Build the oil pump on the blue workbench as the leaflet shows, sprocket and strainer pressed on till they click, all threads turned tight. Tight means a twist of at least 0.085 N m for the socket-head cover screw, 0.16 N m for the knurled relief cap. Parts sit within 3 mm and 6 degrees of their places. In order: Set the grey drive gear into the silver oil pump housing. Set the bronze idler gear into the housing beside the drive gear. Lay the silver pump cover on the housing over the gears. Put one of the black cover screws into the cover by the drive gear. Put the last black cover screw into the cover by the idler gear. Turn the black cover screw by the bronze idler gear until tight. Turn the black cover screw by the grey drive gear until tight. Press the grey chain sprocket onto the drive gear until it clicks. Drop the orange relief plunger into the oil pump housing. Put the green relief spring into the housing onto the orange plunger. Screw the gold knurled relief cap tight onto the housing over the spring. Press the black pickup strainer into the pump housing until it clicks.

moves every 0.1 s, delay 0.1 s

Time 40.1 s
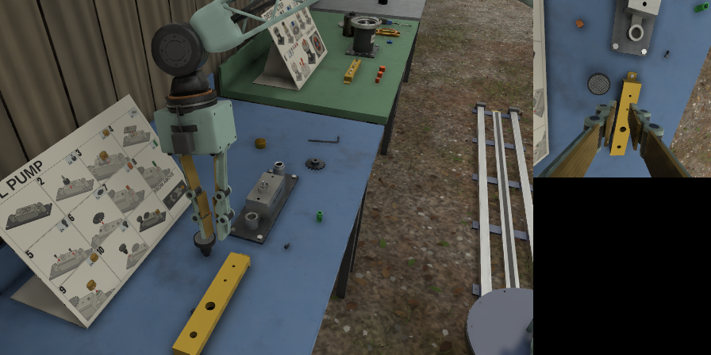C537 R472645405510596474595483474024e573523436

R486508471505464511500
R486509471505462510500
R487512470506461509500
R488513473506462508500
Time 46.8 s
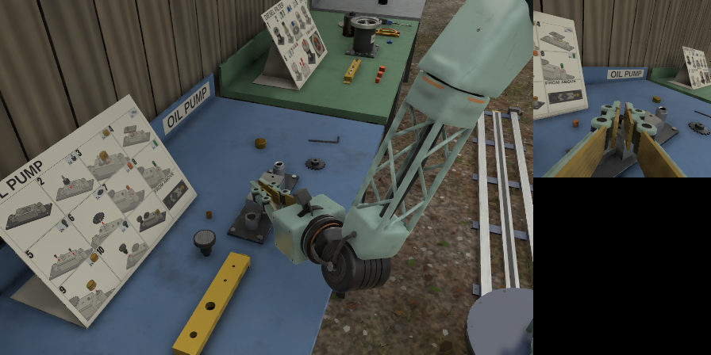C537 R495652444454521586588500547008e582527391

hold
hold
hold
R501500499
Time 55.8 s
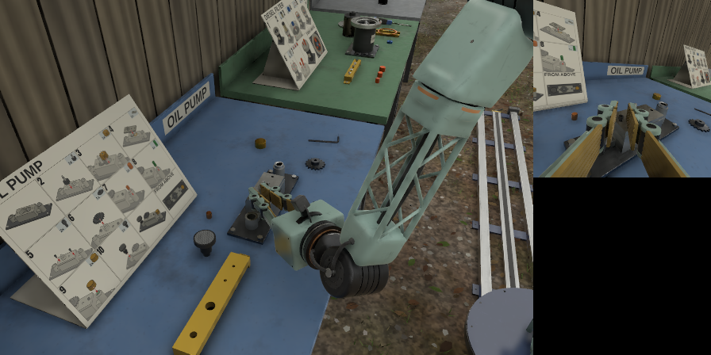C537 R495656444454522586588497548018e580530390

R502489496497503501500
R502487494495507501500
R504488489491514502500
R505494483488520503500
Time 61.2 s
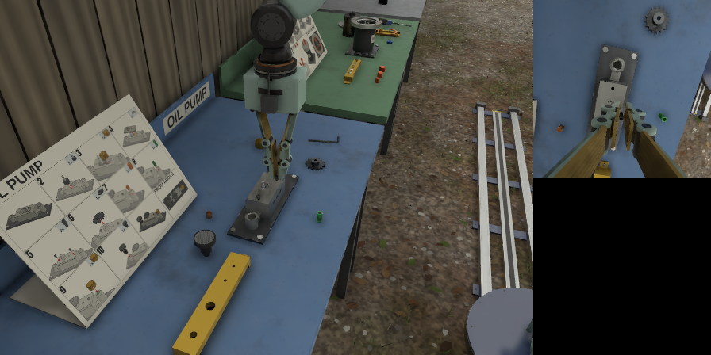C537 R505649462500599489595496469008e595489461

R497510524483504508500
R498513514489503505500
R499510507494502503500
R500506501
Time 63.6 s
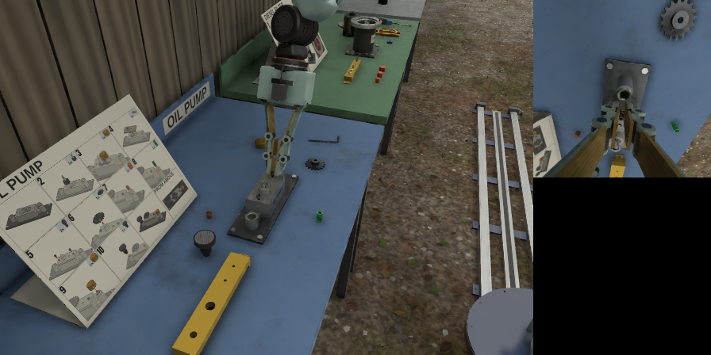C537 R504656474486592464593500463009e595494482

hold
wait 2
R500497500
R500494500501499500500
R500490500503498499500
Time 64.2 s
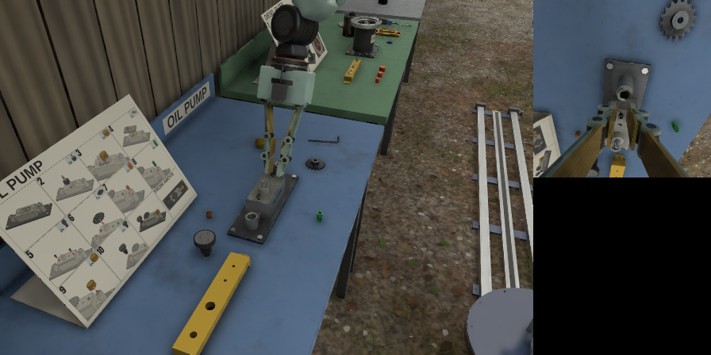C537 R504656474486592464593500463018e595493482

R500489499506496499500
R499491497510493498500
R498493495513492497500
R497496492515491497500
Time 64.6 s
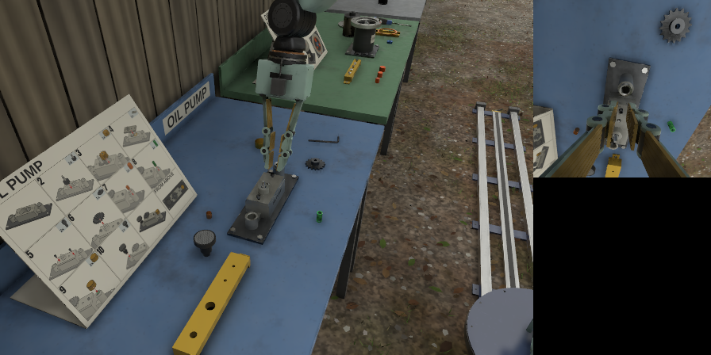C537 R504651473489595471595501469018e597490477

R497498492515490497500
R497502492515491496500
R497505494513493496500
R498504496510495497500
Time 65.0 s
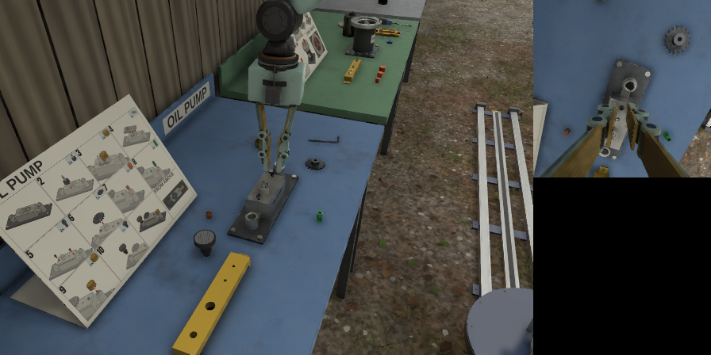C537 R503651470497599490599501483018e594490466

R499504499506497498500
hold
R500501501501499500500
hold
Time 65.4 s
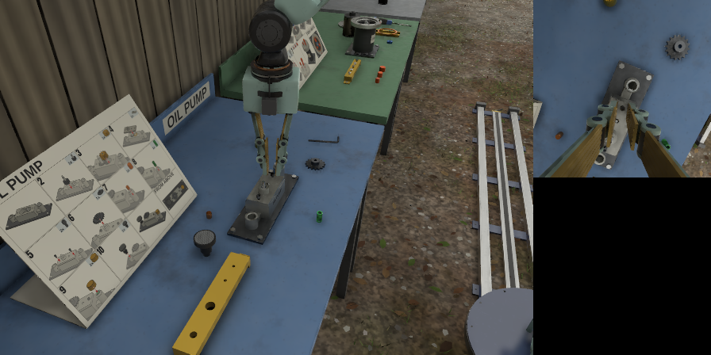C537 R502652469501600500599499488018e592492460

hold
R501502500500500500494
R501504500
R500506500500501500500
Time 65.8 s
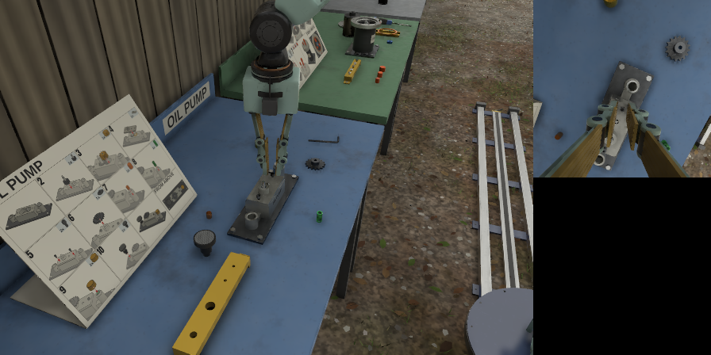C537 R502652469500600500599500489017e592492460

R500508500
R500507500
R501505500
R503501499500500501500
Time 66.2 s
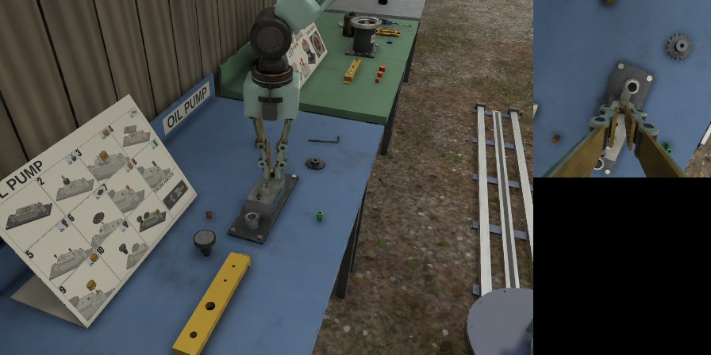C537 R502656469501600500599499488012e591494460

R505500500
R506500505
R505500511
R499500510
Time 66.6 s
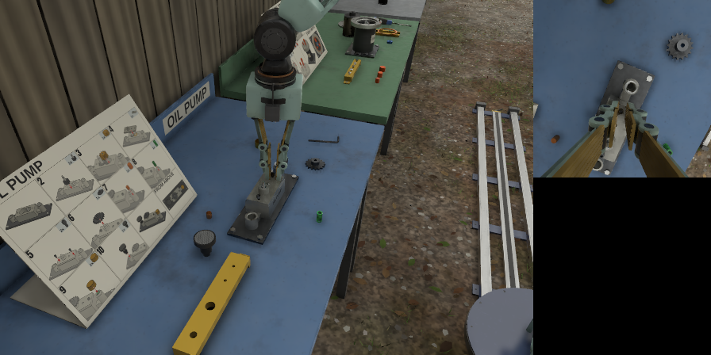C537 R503656470499600500599501488013e592493461

R493501503
R492501489
R495500479
R500500481
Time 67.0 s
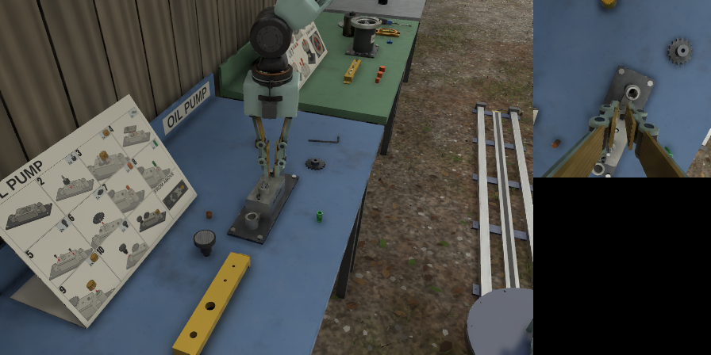C537 R502656471500600500599500488013e591494462

R507500493
R509500509
R506500520
R500500518
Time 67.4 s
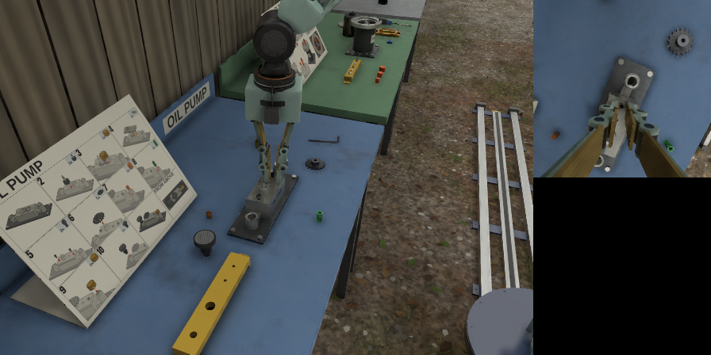C537 R503656468499600501599501488013e592493459

R494500507
R492500490
R494500479
R500500481
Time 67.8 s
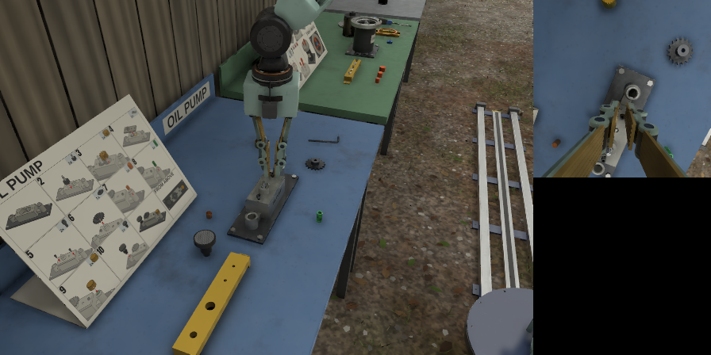C537 R502656471500600499599499488013e591495462

R507500493
R509500509
R506501520
R500501518
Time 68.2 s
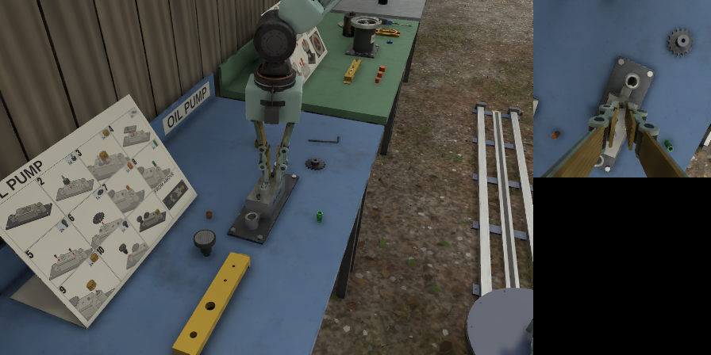C537 R503656468499600501599502488013e592493459

R494501507
R492500490
R494500479
R500500481
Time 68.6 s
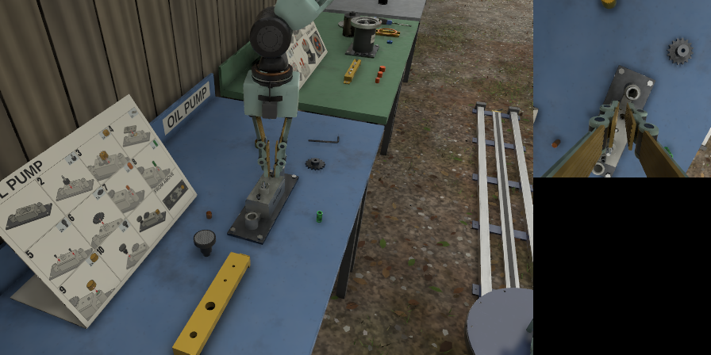C537 R502656471500600499599500488013e591495462

R507500494
R509500510
R506501520
R500501518
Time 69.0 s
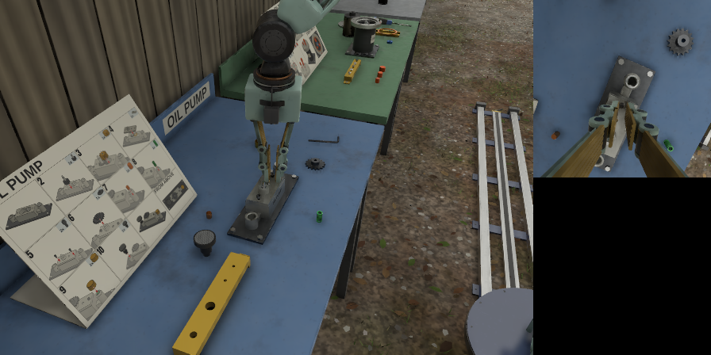C537 R503656468499600500599501488013e592493459

R494500506
R492500490
R494500479
R500500482
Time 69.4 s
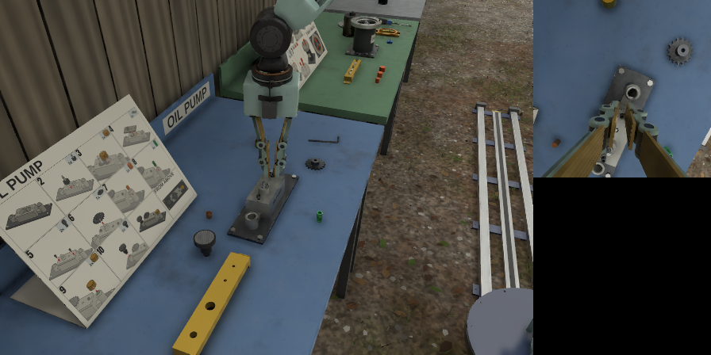C537 R502656471500600499599499488013e591495462

R507500494
R509500510
R506501520
R500500518
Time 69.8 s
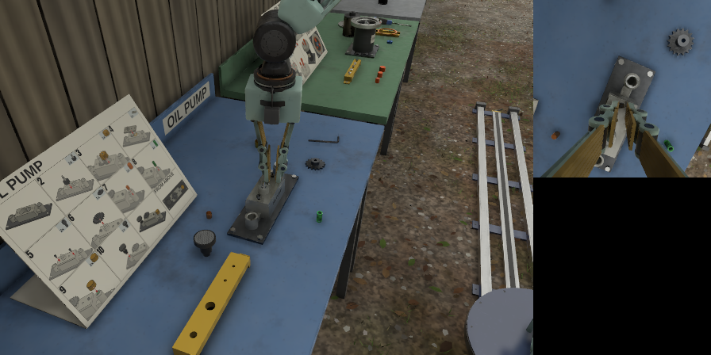C537 R503656468499600501599501488013e592493459

R494500507
R492500490
R494501479
R500500482
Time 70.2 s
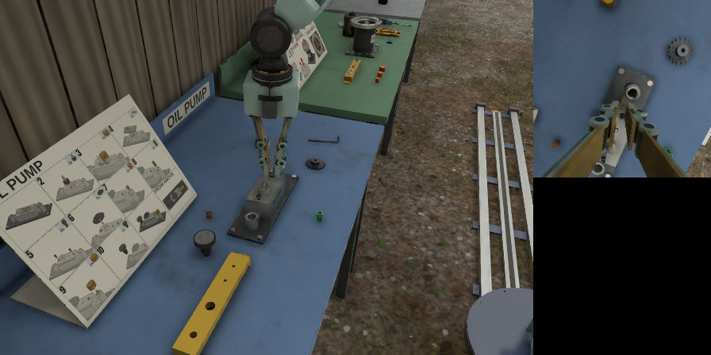C537 R502656471500600499599499488013e591495462

R507500493
R509500509
R506501520
R500501518
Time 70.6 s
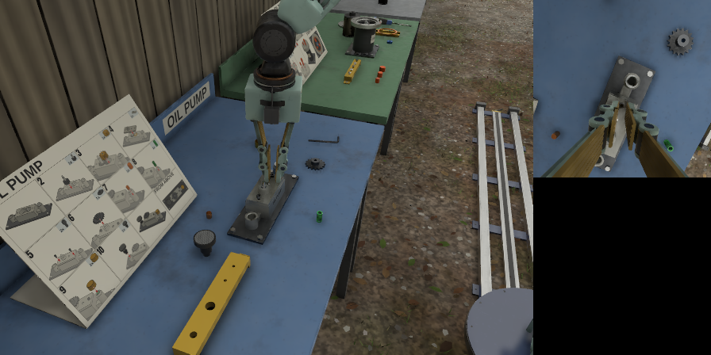C537 R503656468499600501599501488013e592493459

R494501507
R491502490
R495501479
R501502482
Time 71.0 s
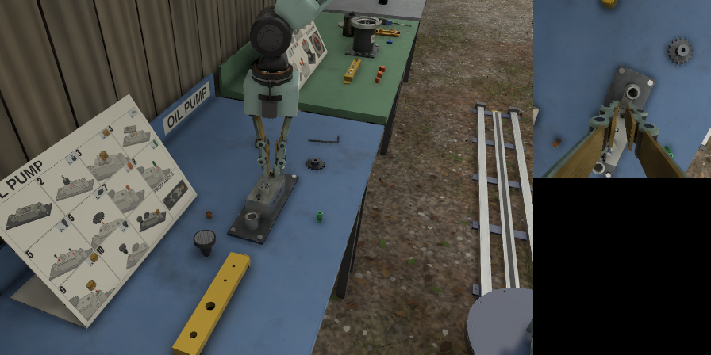C537 R502656471500600499599500488013e591494462

R507502492
R509501510
R506501520
R500502518
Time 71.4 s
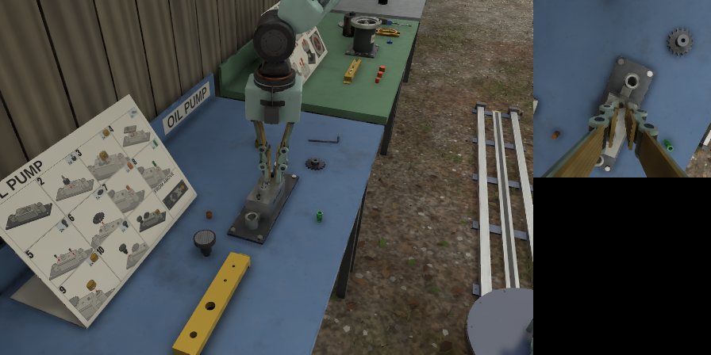C537 R503656468499600501599501488013e592493459

R494501508
R492501492
R495500479
R501502481
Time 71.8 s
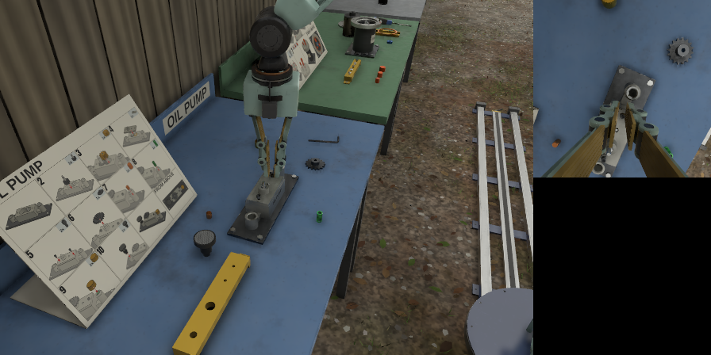C537 R502656471500600499599499488013e591494462

R507502492
R507500504
R505501509
R502501509
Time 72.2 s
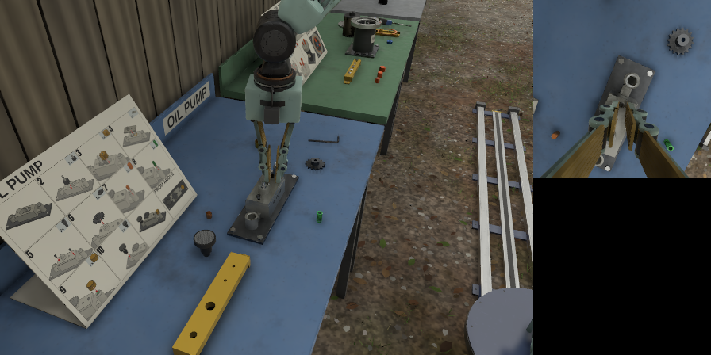C537 R503656467499600501599501488013e592493459

R499501505
hold
R499501501
hold
